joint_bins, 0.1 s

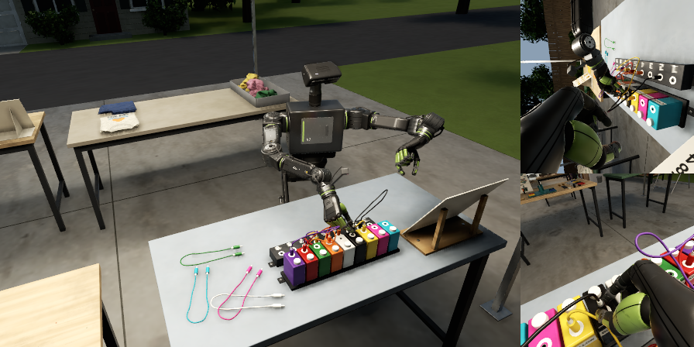R joints 84 9 -79 48 54 -44 88, 755 5 128, 29 62 -73, 91 -42 -1, 0, tips 15 37 124, 16 59 125, 6 45 63, -10 43 56, -22 42 51. L joints 95 49 -68 72 113 -66 -90, 631 243 276, 71 -9 -70, 13 99 0, 13, tips 15 -27 124, 15 -67 125, 6 -44 74, -10 -40 66, -22 -39 60. Torso joints 358. Base. Camera 1755 -349 935, -87 3 -49, 5 100 -4

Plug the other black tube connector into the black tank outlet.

127 128 128 128 127 129 128 0 128 128 128 128 128 128 128 128 128 128 128 128 128 128 128 128 128 128 128 128 128 128 35 128 128 128 128 128 128 128 128 128 128 128 128 128 128 128 128 128 128 128
